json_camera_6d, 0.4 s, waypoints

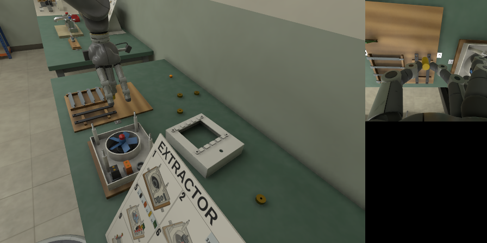R -278 -130 772, -3 80 60, 52 52 -67, 16, tips 0 -21 176, 30 111 168, 0 18 179, -30 111 168. Base. Camera 511, 5 -78 -63
{"arm": {"position": [-0.278, -0.130, 0.772], "rotation": [0.852, -0.296, 0.432, 0.523, 0.523, -0.673], "gripper": 0.016, "thumb": [0.000, -0.021, 0.176], "index": [0.030, 0.111, 0.168], "middle": [0.000, 0.018, 0.179], "ring": [-0.030, 0.111, 0.168]}, "base": [0.000, 0.000, 0.000]}

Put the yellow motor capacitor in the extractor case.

{"arm": {"position": [-0.209, -0.070, 0.658], "rotation": [0.852, -0.293, 0.434, 0.523, 0.516, -0.678], "gripper": 0.001, "thumb": [0.000, -0.017, 0.174], "index": [0.030, 0.110, 0.168], "middle": [0.000, 0.011, 0.177], "ring": [-0.030, 0.110, 0.168]}, "base": [0.000, 0.000, 0.000]}
